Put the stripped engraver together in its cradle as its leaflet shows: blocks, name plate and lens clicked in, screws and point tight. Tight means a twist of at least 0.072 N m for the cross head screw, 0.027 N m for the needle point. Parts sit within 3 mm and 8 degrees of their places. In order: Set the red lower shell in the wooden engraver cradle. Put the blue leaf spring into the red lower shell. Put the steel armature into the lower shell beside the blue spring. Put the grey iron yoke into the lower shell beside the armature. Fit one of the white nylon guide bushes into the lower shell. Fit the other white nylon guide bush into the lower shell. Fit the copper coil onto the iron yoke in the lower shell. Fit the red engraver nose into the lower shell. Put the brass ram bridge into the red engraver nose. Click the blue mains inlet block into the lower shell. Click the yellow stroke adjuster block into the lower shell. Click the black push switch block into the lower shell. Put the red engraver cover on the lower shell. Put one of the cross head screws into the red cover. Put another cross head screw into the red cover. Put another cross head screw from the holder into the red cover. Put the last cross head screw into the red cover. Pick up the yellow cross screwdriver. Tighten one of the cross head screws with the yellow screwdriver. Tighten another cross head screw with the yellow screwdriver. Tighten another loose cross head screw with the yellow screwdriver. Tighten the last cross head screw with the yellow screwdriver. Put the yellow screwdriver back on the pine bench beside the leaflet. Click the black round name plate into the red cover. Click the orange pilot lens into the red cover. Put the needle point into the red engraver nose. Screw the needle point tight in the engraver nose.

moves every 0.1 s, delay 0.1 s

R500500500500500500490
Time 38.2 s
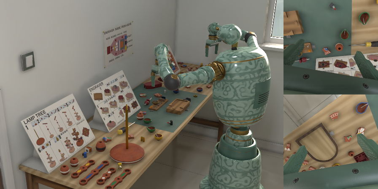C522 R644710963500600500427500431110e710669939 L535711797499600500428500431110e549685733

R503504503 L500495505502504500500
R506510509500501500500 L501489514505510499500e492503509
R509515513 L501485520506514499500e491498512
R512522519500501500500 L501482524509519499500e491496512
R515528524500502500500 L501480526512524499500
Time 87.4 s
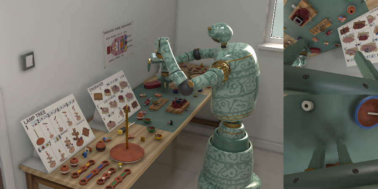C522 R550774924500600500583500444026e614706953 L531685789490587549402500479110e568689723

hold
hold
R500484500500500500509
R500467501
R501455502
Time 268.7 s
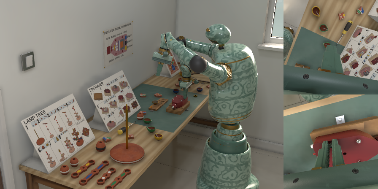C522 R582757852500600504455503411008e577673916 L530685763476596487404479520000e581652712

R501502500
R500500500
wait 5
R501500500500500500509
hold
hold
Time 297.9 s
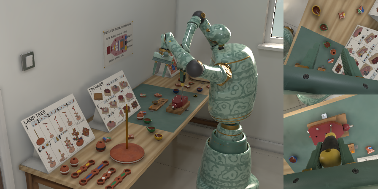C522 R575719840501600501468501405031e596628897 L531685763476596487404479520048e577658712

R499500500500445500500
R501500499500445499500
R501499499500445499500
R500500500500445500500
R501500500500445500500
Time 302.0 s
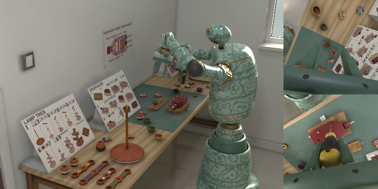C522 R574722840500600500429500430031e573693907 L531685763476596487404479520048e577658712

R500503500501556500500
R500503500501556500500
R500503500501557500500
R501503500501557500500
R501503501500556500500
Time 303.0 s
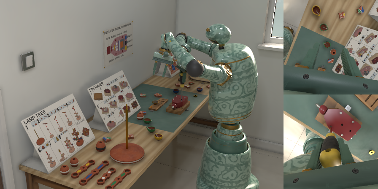C522 R574722840498600500483499599031e578661911 L531685763476596487404479520048e577658712

R501504500500556500500
R500504500500556500500
R500503500500556500500
R500503500500557500500
R501504500500557501500
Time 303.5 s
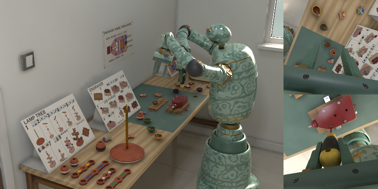C522 R574721840499600501569500572031e582650909 L531685763476596487404479520048e577658712

R501503500500556501500
R500503500500556501500
R500503500500556500500
R500503500500557501500
R500503500500556501500
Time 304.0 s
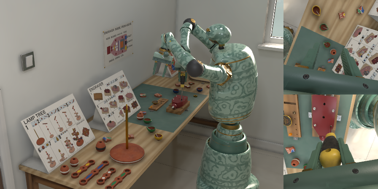C522 R575721840500600502594500466031e591634901 L531685763476596487404479520048e577658712

R500503500500556501500
R500503499500556501500
R500503499501556501500
R500503500501557501500
R500502500500557502500
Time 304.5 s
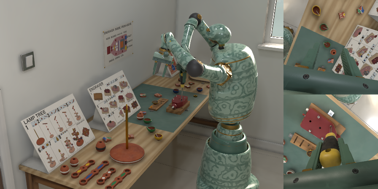C522 R575721839501600501518501402031e600624890 L531685763476596487404479520048e577658712

R500503500500556502500
R500503500501552501500
R500503500501533501500
R500503501500512501500
R500503501500503501500
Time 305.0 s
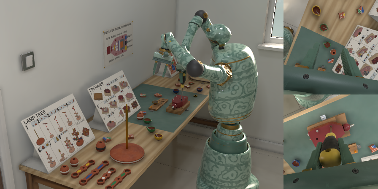C522 R575721839501600501443501418031e606620884 L531685763476596487404479520048e577658712

hold
hold
R500496500501496500500e495503510
R501491501500489500500e490507522
R501492501500471500500e476520536
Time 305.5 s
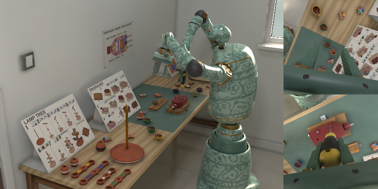C522 R575721839501600501442501418031e605620885 L531685763476596487404479520048e577658712

R502496500500454500500e462536543
R499499500500447499500e465537534
R499500500500445499500
R501500499501445500500
R501500499501445500500
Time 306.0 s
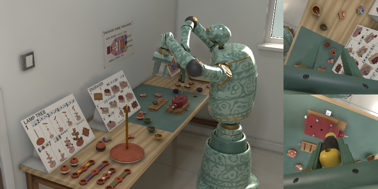C522 R575719840500600502530502405031e589638904 L531685763476596487404479520048e577658712

R500500500501445499500
R500500501500445499500
R501499500500445499500
R501499500501444499500
R500500500501444500500
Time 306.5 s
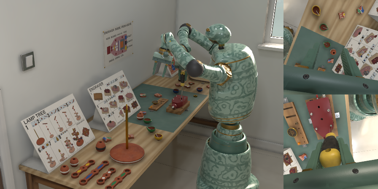C522 R575719840499600502595502468031e583649908 L531685763476596487404479520048e577658712

R500500500500445500500
R501500500500445500500
R501500500501445500500
R501500500501444500500
R501499499501444499500
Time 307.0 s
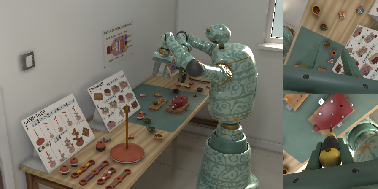C522 R575719840497600502575501566031e577663911 L531685763476596487404479520048e577658712

R501499500501445499500
R501500500500445500500
R500500500500445500500
R500500500501445500500e495529495
R501500500501445499500
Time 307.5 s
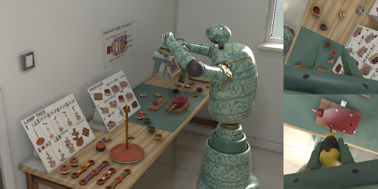C522 R574719840497600500470499595031e574681910 L531685763476596487404479520048e577658712

R501500499500444499500e498517497
R501499500500445500500e500505499
R501499500500445500500e500502500
R501500500501445500500e500499500
R500500500501444500500e500499500
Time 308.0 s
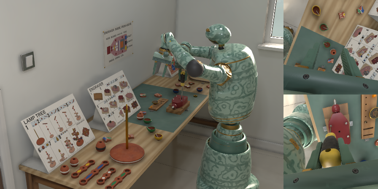C522 R575719840498600499405499532031e573685909 L531685763476596487404479520048e577658712

R501499500500444499500
R501499501500444499500
R501499501501444500500
R501500500501448500500
R501500499501468500500
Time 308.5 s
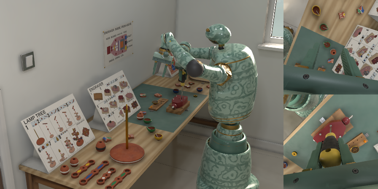C522 R575719840500600500426500433031e573691907 L531685763476596487404479520048e577658712

R500499500500489500500
hold
hold
R501500500
R501502500
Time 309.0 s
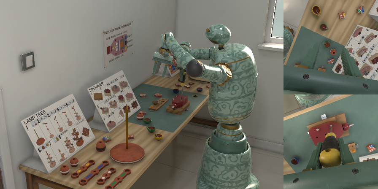C522 R575719840500600500447500415031e573693906 L531685763476596487404479520048e577658712

R501505500
R501507500
R501508500500501500500
R500506500500505500500
R500504500500512500500
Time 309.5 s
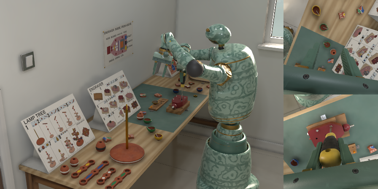C522 R575722840500600500447500415031e573696906 L531685763476596487404479520048e577658712

R500503500500530500500
R500503500500547500500
R500503500500554500500
R501503500500555500500
R501503501500556500500
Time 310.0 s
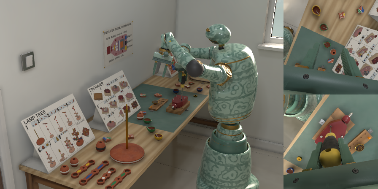C522 R575722840499600499404499472031e573686909 L531685763476596487404479520048e577658712

R500503501500556500500
R500503500500556500500
R501503500500556500500
R501503500500556500500
R501503500500556500500
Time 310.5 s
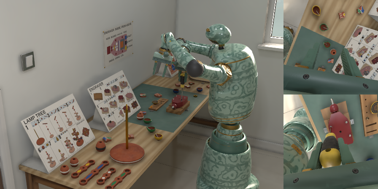C522 R575722840497600499427498569031e576671912 L531685763476596487404479520048e577658712

R501503500500557500500
R501503500500557500500
R501503500499556500500
R501503500499556500500
R501503500499556500500
